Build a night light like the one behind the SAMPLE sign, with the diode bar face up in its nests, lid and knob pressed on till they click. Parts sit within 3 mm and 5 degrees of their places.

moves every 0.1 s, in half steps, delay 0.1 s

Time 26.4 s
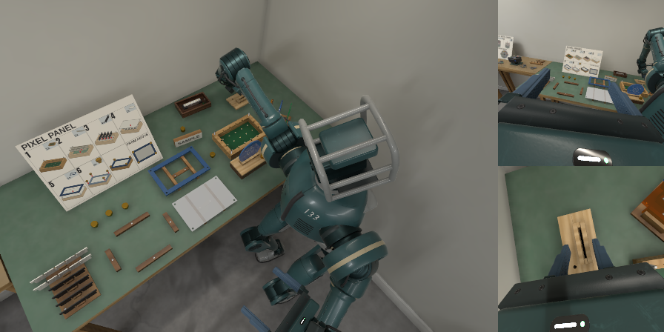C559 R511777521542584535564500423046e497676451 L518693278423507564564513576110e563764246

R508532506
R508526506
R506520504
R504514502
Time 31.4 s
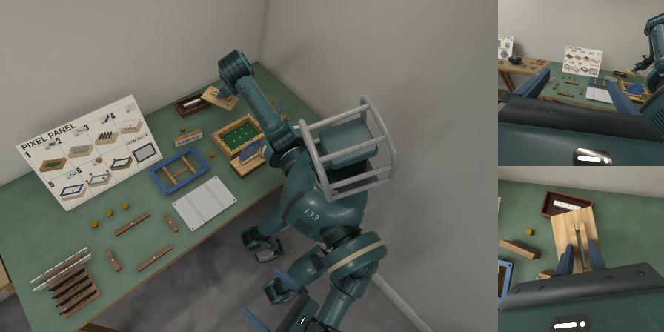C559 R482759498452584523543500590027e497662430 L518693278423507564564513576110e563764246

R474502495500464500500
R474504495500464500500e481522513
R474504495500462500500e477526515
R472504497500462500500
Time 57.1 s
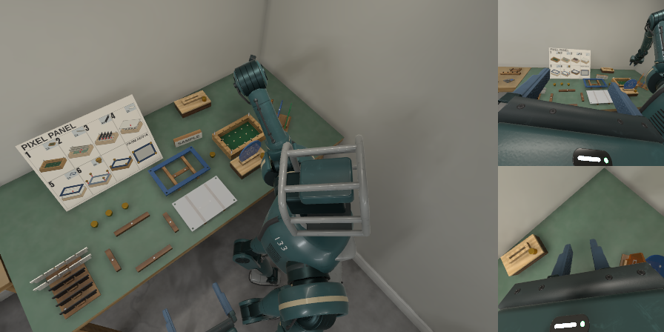C559 R513749506491577563599499515034e510658415 L475693273451507587587513548110e506764226

B523523455
B518518465
B512512476
B506506488
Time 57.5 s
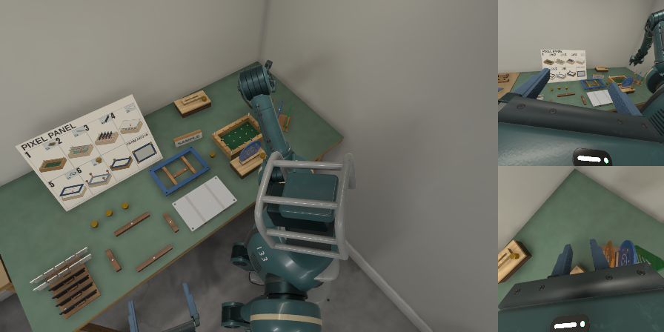C559 R529749501500577564600499501034e513658411 L459693274463507593593513535110e483764225

hold
hold
hold
hold
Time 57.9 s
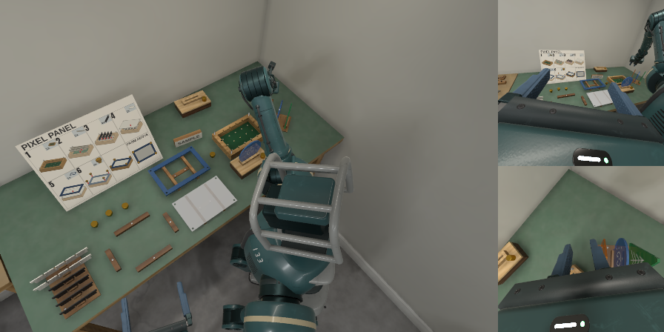C559 R531749500502577564600499498034e513658410 L457693275465507594593513533110e480764225

R520502489502506500494e492502496
R543504476504514498500e474508491
R563506462506520498500e454518490
R576508457508524498500
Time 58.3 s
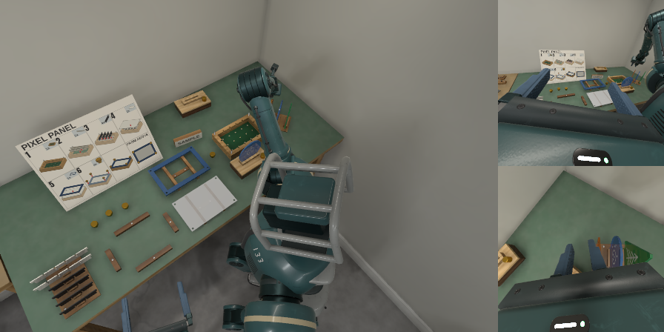C559 R535750497505576565600499494028e511659409 L457693275465507594593513534110e480764225

R573506461508524496500
R561504468506520496500
R541504477504514498500
R525504485502508500500
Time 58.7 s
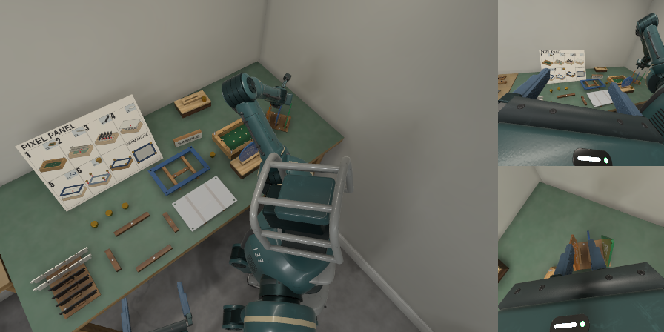C559 R550751489517572567597498478028e501664409 L457693275465507594593513534110e480764225

R514502493502504500500
R508500496
R504502498500502498500
hold
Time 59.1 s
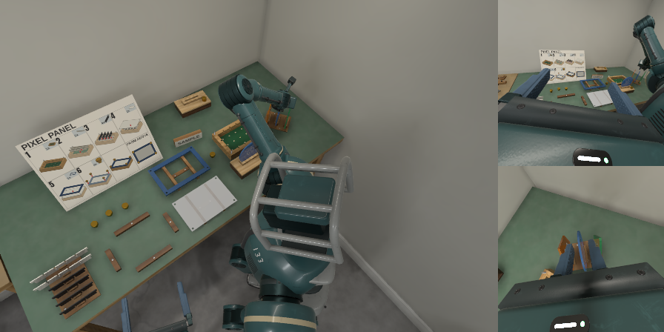C559 R554751487520571568596498474028e499666409 L457693275465507594593513534110e480764225

R500500500
hold
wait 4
R502500498
hold
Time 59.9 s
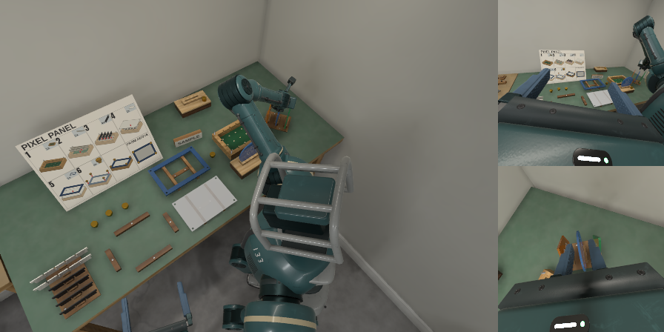C559 R554751487521571567596497473028e499667409 L457693275465507594593513534110e480764225

hold
hold
R496518510502500502500
R493538518502500504500
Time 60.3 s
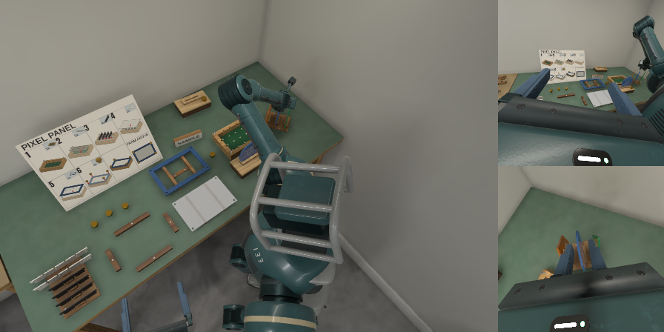C559 R554751487521571567596497473028e499667409 L457693275465507594593513534110e480764225

R495550524502500504500
R501552522
R503542516
R502528510
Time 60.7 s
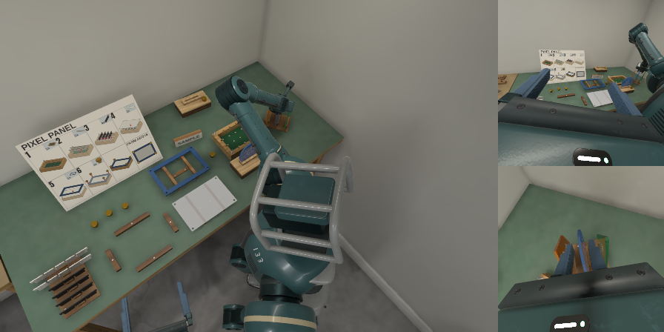C559 R554760491519570568596500473028e496676417 L457693275465507594593513534110e480764225

R502516506
R500510504
hold
R500502502
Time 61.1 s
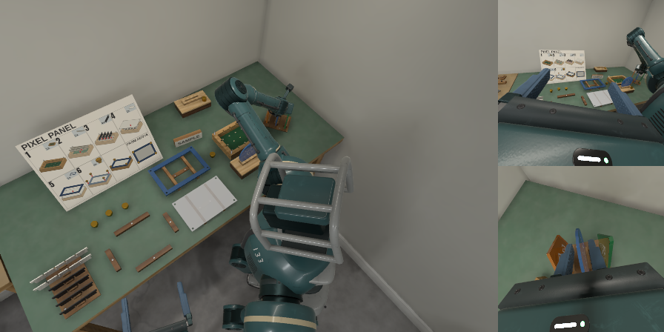C559 R554765493519570568596500473028e496680420 L457693275465507594593513534110e480764225

hold
hold
hold
R500500500500500500472
hold
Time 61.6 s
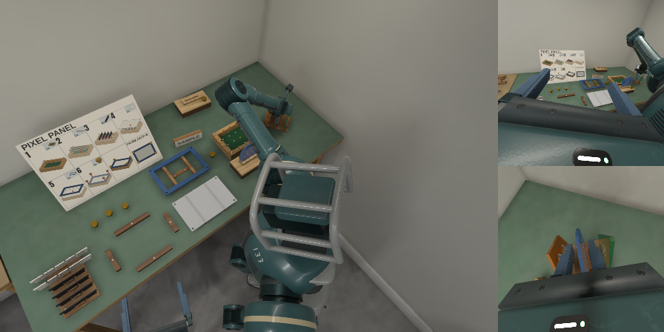C559 R554765493519570569596500473027e496680420 L457693275465507594593513534110e480764225

hold
hold
hold
hold
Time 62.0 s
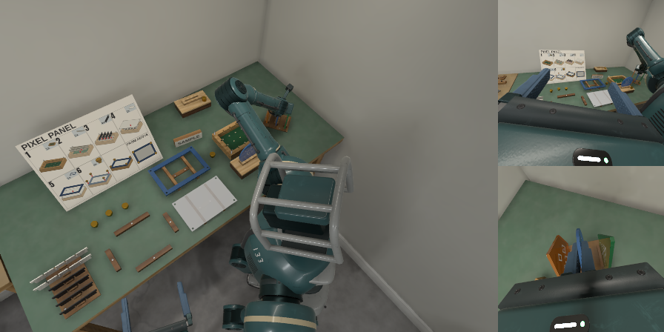C559 R554765493519570569596500473004e496680421 L457693275465507594593513534110e480764225

R500488500
R500466500
R496438500500498500500e521444467
R490414502500494500500e536422451
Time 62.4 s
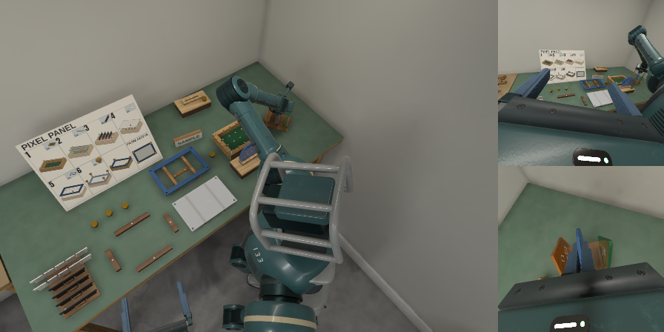C559 R554761493519570568596500473004e497677419 L457693275465507594593513534110e480764225

R484400503500490500500e554408438
R480396503500486500500e567410432
R476394505502482500500e546434434
R470398507502476500500e516464441
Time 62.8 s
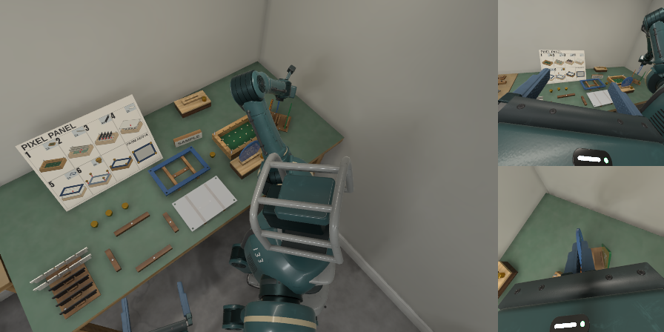C559 R550739493513570570598501481004e507659406 L457693275465507594593513534110e480764225

R460412507500472500500e502480454
R452432506498468500500e505484466
R448454506500464500500e509488480
R448476506500462500500e504496494
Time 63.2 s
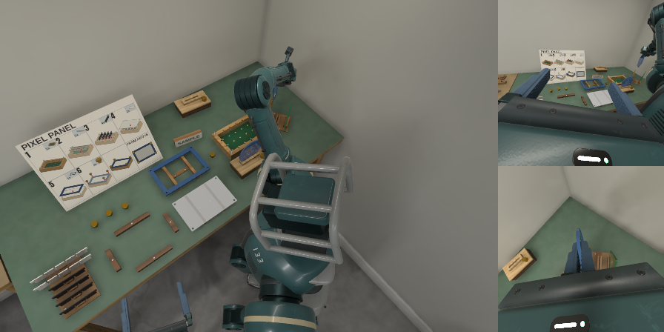C559 R541722495497570571600501503004e510653396 L457693275465507594593513534110e480764225

R446486506500464500500e498502504
R446492506500464500500e494506510
R446496506500462500500e500504512
R448498504500462500500e505504514
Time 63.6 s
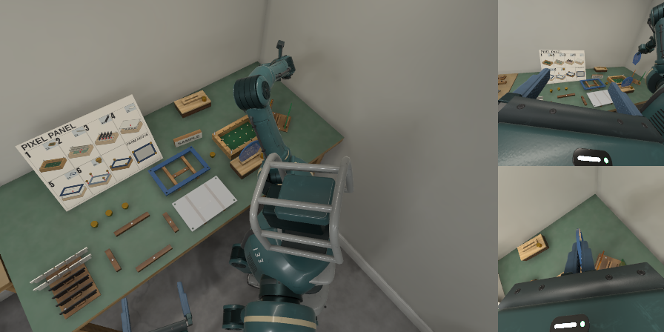C559 R530719496479570568595500530004e510653396 L457693275465507594593513534110e480764225

R448496504500464500500e501506516
R446498504500464500500e499508520
R446502502500462500500
R448504502500462502500
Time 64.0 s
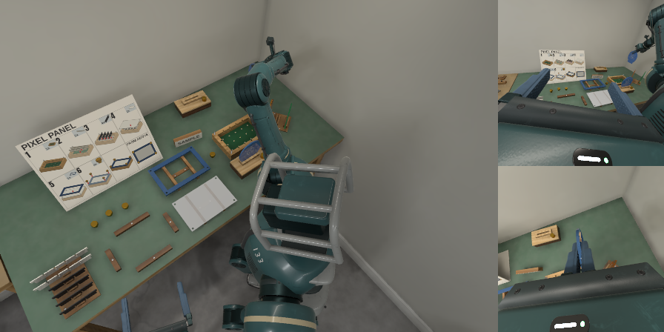C559 R518719497461571559583500555004e510654400 L457693275465507594593513534110e480764225

R450504502500464502500
R450504502500464500500e499514526
R450508502500464500500e493520530
R448514502500464500500
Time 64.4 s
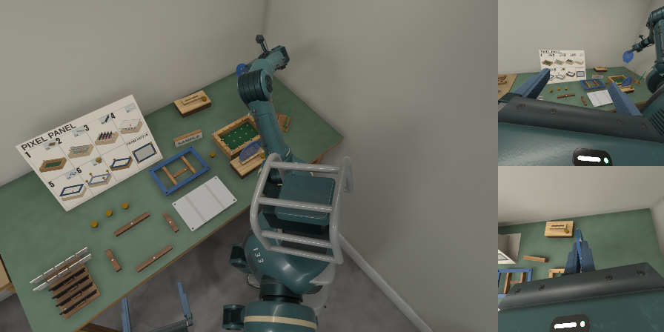C559 R507720497446571546565500576004e512656405 L457693275465507594593513534110e480764225

R450526500500464500500
R452540500500464502500
R452556500500464502500
R458568500502468500500
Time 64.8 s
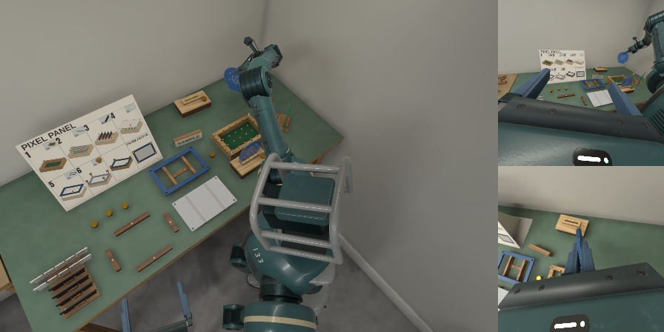C559 R496727498436571530543500590004e513660412 L457693275465507594593513534110e479764225

R466564501502476500500e509528540
R478546499500484500500
R490524500500492500500
R498510500
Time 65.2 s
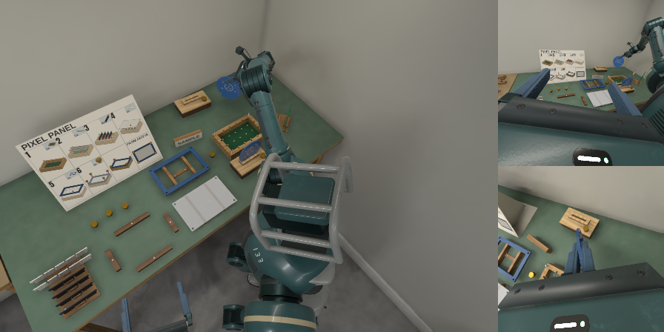C559 R490739498432571519527500596004e514666421 L457693275465507594593513534110e479764225

hold
hold
B499498502
B495494506
R500500500 B490488513
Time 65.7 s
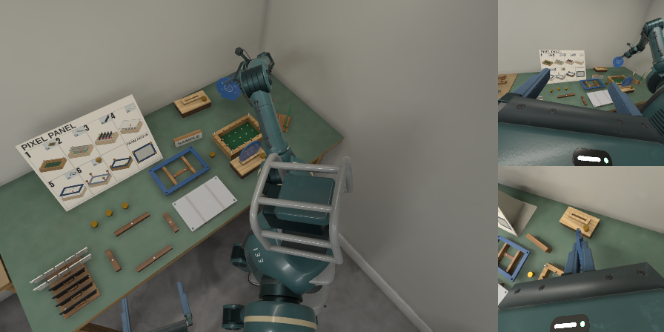C559 R489739498432571519527500596004e514666422 L457693275465507593593513534110e480764225

B486482520
B482476526
B478472532
B475468536
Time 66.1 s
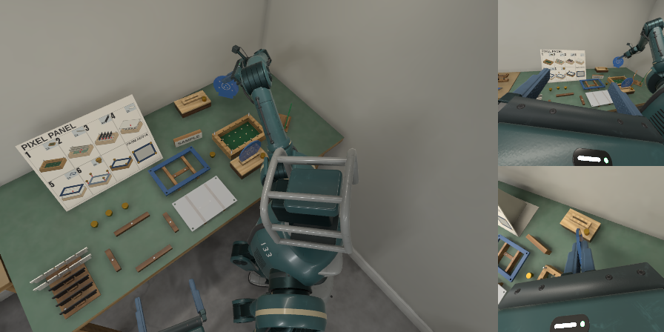C559 R486739501431571516522500598004e514666426 L465693277460507591591513539110e491764228

B473465538
B472463540
B472463540
B472464540
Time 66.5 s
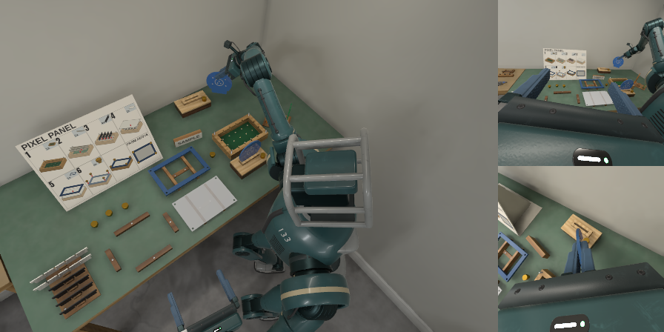C559 R477740506430571508510500599004e514666435 L482693281450507586586513549110e513764235

B474466538
B476469535
B479473530
B483478524
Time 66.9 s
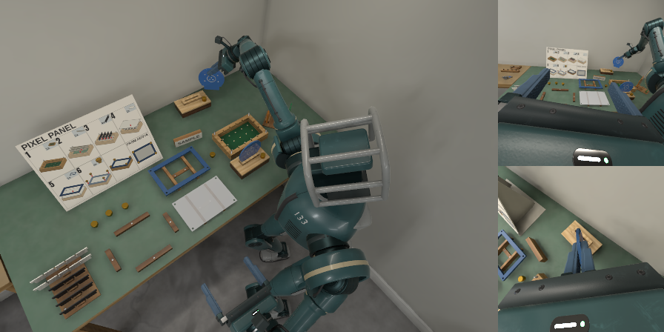C559 R468740511429571499499500600004e513666444 L499693288440507580580513558110e535764246

B488484518
B492490511
hold
hold
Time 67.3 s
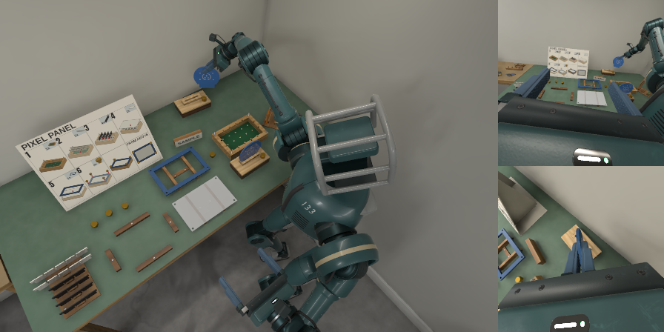C559 R464740513429571495493500600004e512666449 L507693292436507576577513563110e545764252

hold
hold
hold
R490506496500492500500
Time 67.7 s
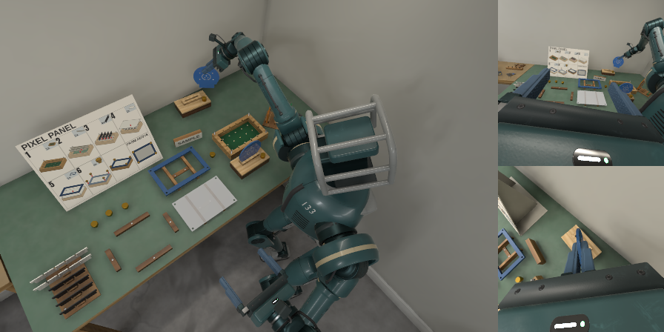C559 R464739513429571495493500600004e512666449 L507693292436507577577513563110e545764252

R478512491500482500500
R466522489500472500500
R458526486500468500500
R455528484500464500500
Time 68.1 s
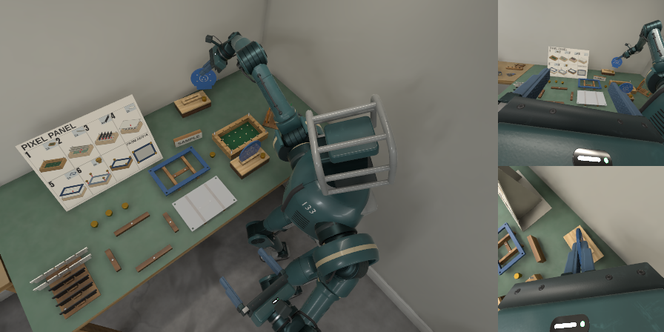C559 R459742511431571487481500598004e511670452 L507693292436507577577513563110e545764252

R455528482500462500500
R459526484500466500500
R464522487500472502500e495542530
R476516491500478502500
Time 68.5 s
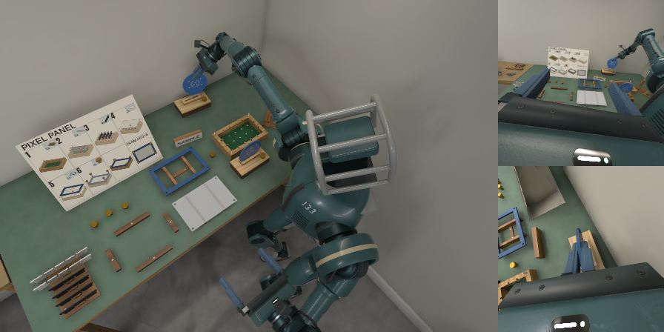C559 R450748508437571469456500590004e507680459 L507693292436507577577513563110e545764252

R486510495500486500500
R490504498500492500500
R494502498
R498502498
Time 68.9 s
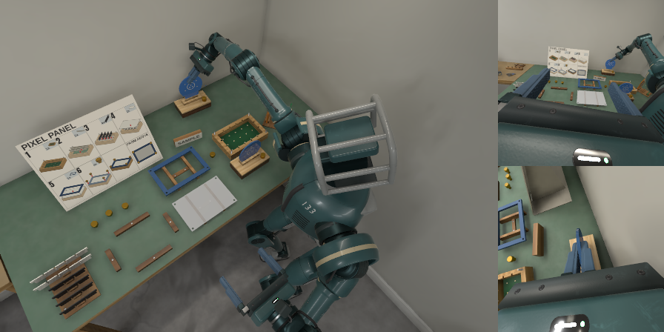C559 R446751506441571462445500584004e507686463 L507693292436507577577513563110e545764252

hold
R498498500500498500500
hold
R500500500
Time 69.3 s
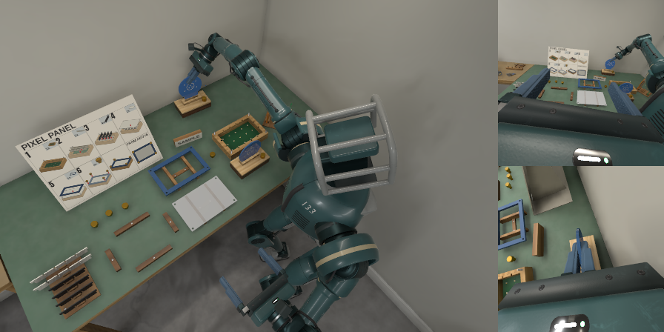C559 R445751506441571461445500583004e506687463 L507693292436507577577513563110e545764252

hold
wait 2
R500502500
R502506500
R502510500
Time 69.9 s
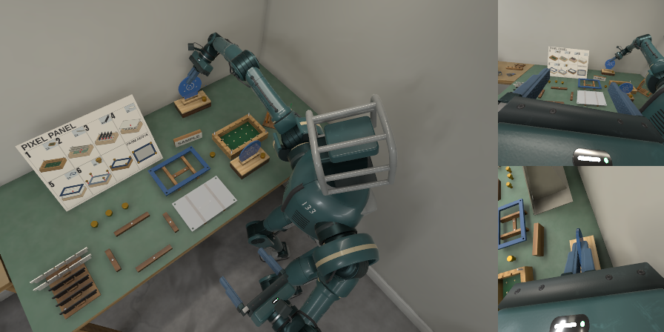C559 R445751506441571461444500583004e506687463 L507693292436507577577513563110e545764252

R502512500
R500510500
R500508500
R500506500
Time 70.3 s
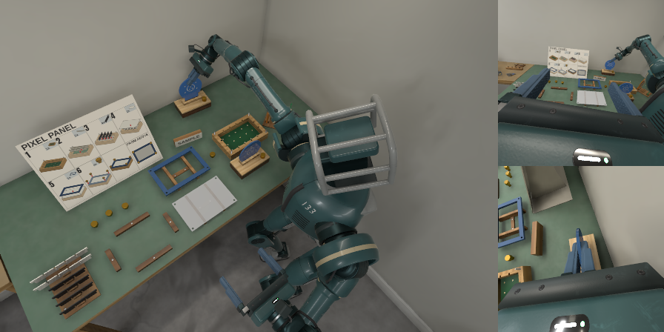C559 R446754506441571461444500583004e506688463 L507693292436507577577513563110e545764252

R500506500
R500506500
R500506500
R502508500
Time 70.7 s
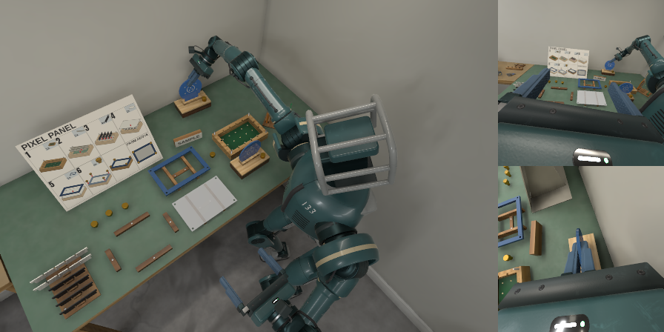C559 R445755506441571461444500583004e506688464 L507693292436507577577513563110e545764252

R502510500
R500512500
R500512500
R500510500
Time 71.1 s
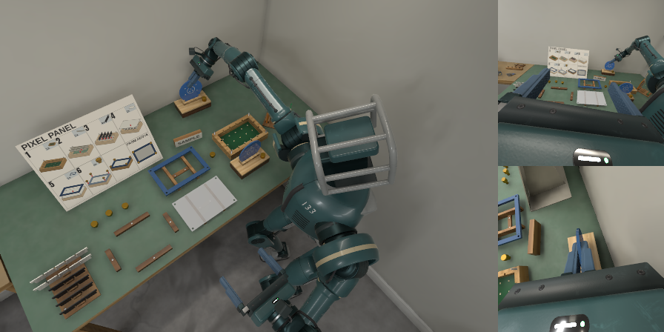C559 R446757506441571461444500583004e506689464 L507693292436507577577513563110e545764252

R500508500
R500510500
R500510500
R500508500
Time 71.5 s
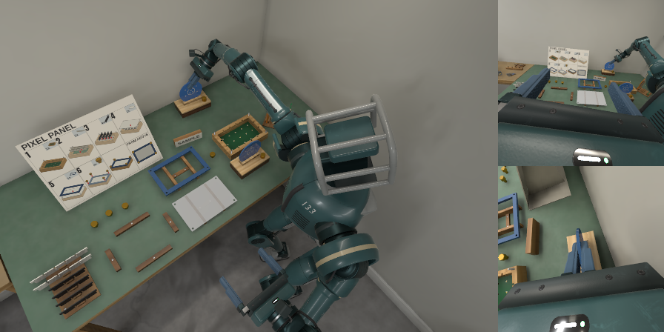C559 R446759506441571461444500583004e505691464 L507693292436507577577513563110e545764252

hold
R500504500500500500500
R500500500
hold
hold
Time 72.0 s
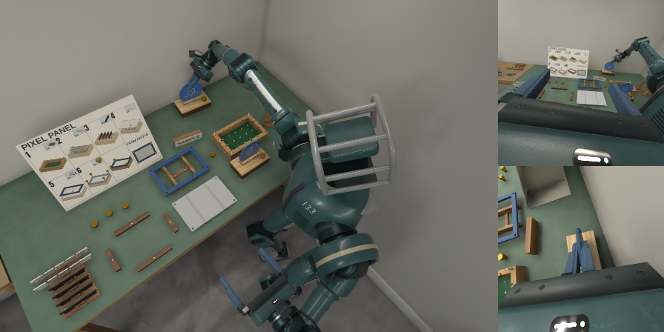C559 R446760506441571461444500583004e505691464 L507693292436507577577513563110e545764252

hold
hold
hold
R500502500500500500524
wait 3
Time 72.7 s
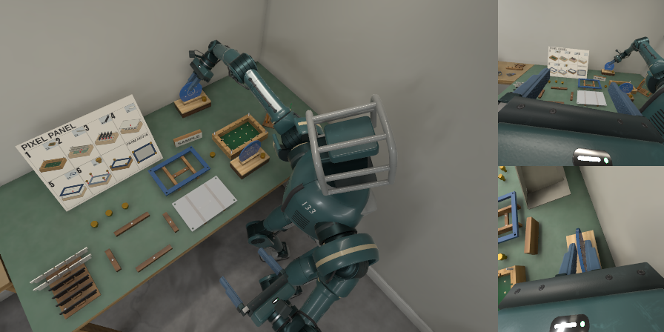C559 R446760506442571461444500583021e505691464 L507693292436507577577513563110e545764252

hold
hold
R500486500
R500464500
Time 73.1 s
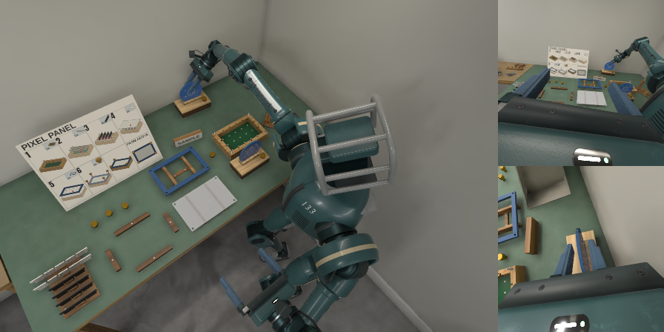C559 R446760506442571461444500583028e505691464 L507693292436507577577513563110e545764252

R502448498
R508442498
R520448499
R536464497e516464491
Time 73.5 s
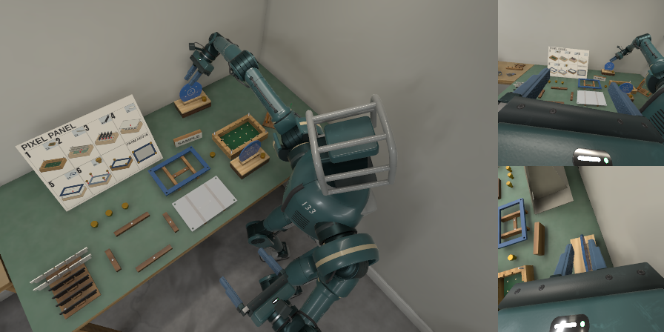C559 R447749506441571461444499583028e506686462 L507693292436507577577513563110e545764252

R554472496e522458491
R576468495e528452487
R584464493500498500500e529452483
R580468493e527460485
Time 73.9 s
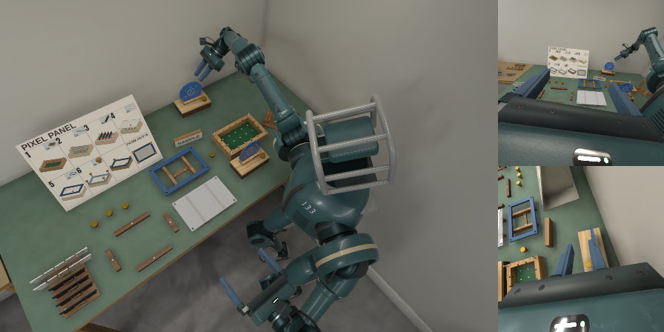C559 R460742505441571461445499583028e510677459 L507693292436507577577513563110e545764252

R562474496e520470489
R542484498e514482493
R524490499
R514496499
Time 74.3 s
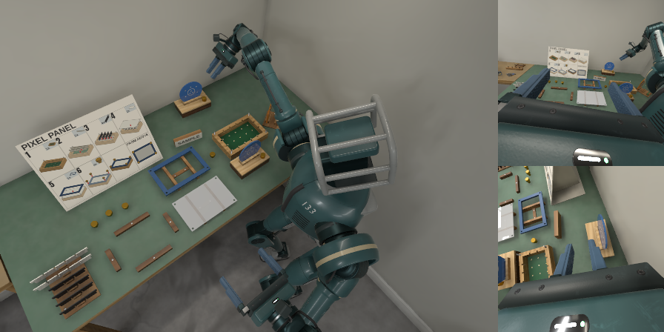C559 R472737504441571461444499583028e515670457 L507693292436507577577513563110e545764252

R508498500
hold
R500500500
hold
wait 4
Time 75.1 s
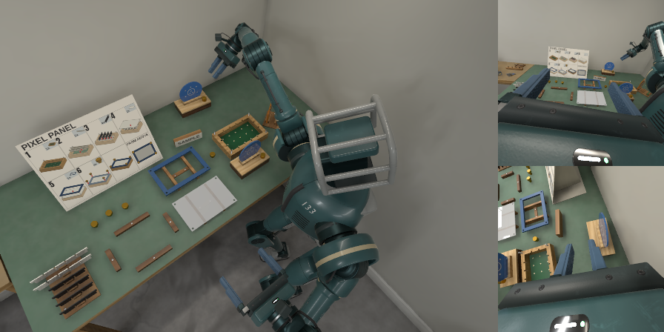C559 R474736504441571461444499583028e515670457 L507693292436507577577513563110e545764252

hold
R502500500
hold
hold
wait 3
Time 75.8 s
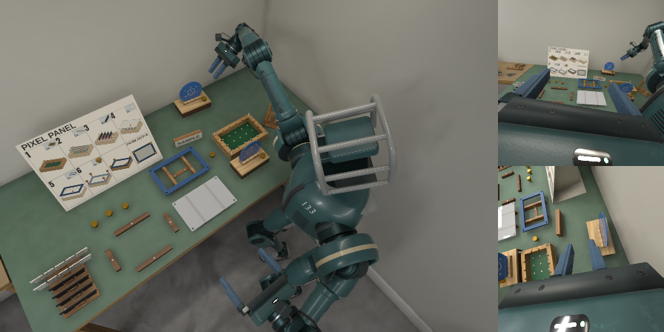C559 R474736504441571461444499583028e515669457 L507693292436507577577513563110e545764252

hold
hold
hold
hold
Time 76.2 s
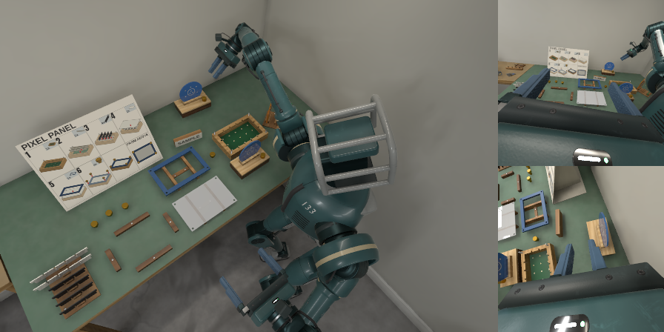C559 R474736504441571461444499583028e515669457 L507693292436507577577513563110e545764252

done
